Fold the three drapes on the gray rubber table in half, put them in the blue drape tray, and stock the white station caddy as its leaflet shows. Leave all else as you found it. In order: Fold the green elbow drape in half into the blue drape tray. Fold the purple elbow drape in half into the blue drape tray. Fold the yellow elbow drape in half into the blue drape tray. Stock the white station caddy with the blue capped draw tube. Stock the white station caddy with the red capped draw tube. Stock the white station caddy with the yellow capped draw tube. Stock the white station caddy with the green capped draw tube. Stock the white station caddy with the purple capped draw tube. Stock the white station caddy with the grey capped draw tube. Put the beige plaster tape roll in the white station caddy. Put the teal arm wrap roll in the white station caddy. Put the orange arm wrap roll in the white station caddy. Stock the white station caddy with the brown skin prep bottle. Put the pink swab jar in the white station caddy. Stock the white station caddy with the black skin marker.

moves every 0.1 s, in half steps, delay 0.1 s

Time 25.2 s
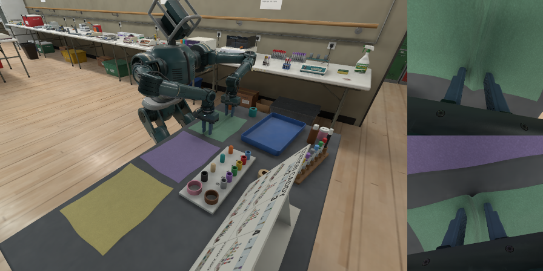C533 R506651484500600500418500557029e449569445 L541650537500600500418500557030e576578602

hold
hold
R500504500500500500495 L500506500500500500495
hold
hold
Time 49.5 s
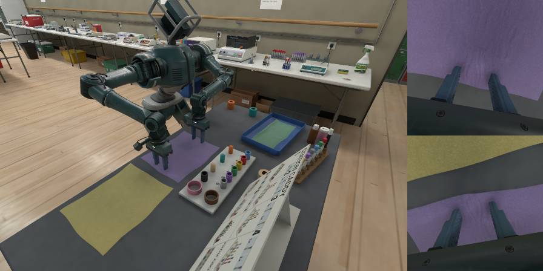C533 R455651417500600500421500561044e391572446 L493650468500600500421500562045e532588532

hold
L500504500
hold
R500504500500500498494 L500504500500500500495
hold
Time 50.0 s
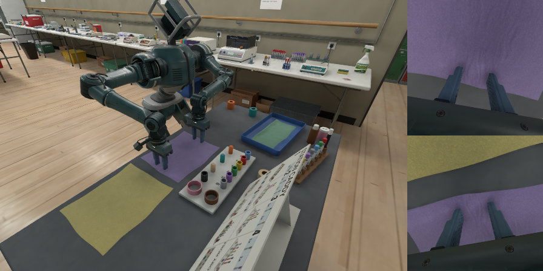C533 R455651417499600500421500561040e391572446 L493650468500600500421500561039e531588532

hold
hold
R500506498500500500495 L500504500500500500495
hold
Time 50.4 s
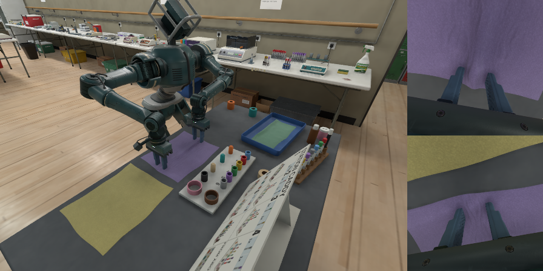C533 R455651417500600500421500562030e390572446 L493650468500600500421500562031e531588532

hold
hold
R502504498500498500494 L500504500500500500494
hold
R500504500
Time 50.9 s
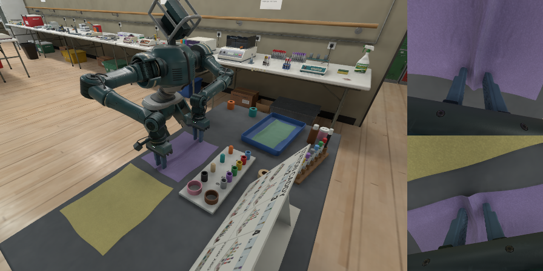C533 R455651417499600500421500561024e391572446 L493650468500600500421500562025e531588532

hold
R500504500500500498496 L502504500500498500495
hold
hold
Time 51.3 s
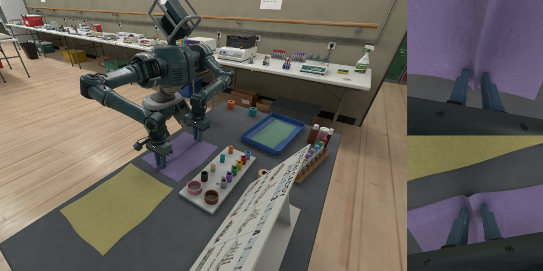C533 R455651417500600500421500561020e390572446 L493650468500600500421500561020e532588532

hold
R500504500500500500492 L502504498500500500493
hold
hold
R502504498
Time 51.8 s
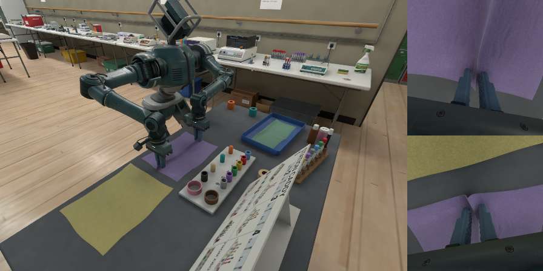C533 R455651417500600500421500561013e390572446 L493650468500600500421500561013e532588532

R502504498500500500496 L502504500500500500495
hold
hold
hold
R500504500500500500495 L500504500502500500495
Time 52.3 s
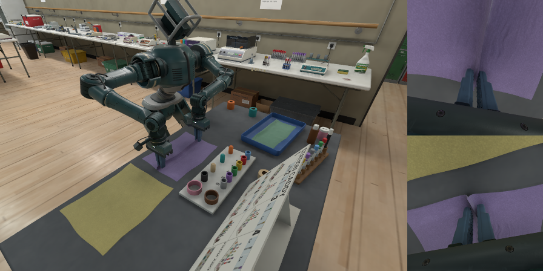C533 R455651417500600500421500561009e391572446 L493650468500600500421500561008e532588532

hold
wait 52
R500500500 L500500500
R500496500 L500496500
R500486500 L500486500
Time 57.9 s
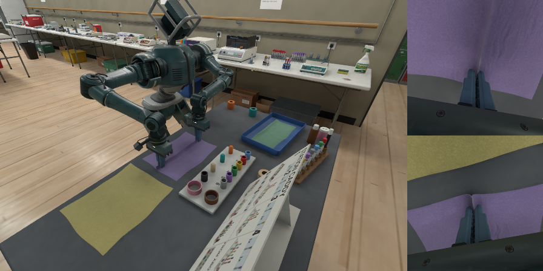C533 R455651417500600500421500561002e391572446 L493650468500600500421500561002e531588532

R500476500 L500478500
R500470500 L500470500
R500466500 L500464500e504476500
R500460500 L500460500e504472500
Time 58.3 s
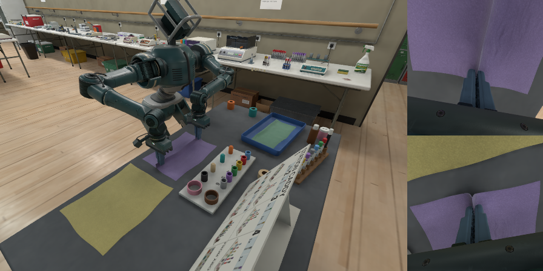C533 R455646417500600500421500561002e389572446 L493646468500600500421500561002e532586532

R500456500 L500456500
R500452500 L500454500
R500450500 L500452500
R500450500 L500448500
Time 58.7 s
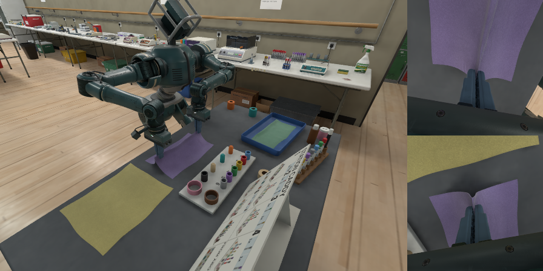C533 R455638417500600500421500561002e388570447 L493637468500600500421500561002e532580532

R498450500 L500448500
R500448500 L500450500
R500450500 L498452500
R500452500 L500452500
